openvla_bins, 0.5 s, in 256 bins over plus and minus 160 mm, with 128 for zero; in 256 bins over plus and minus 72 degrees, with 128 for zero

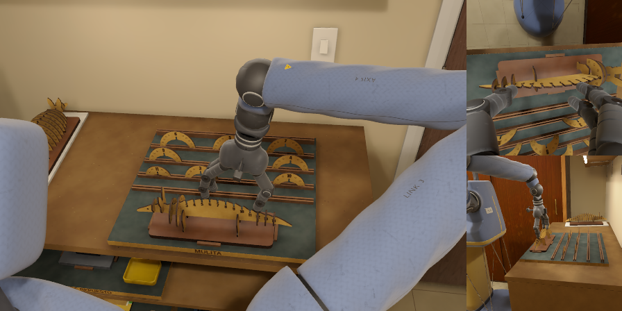R 3 101 1079, -16 73 66, -95 -30 10, 104, tips 0 -62 177, 15 70 179, -15 58 178. Base. Camera 905, -4 -76 -65

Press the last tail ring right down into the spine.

128 125 124 128 128 128 158 128 129 128 128 118 127 128 128 128 128 128 128
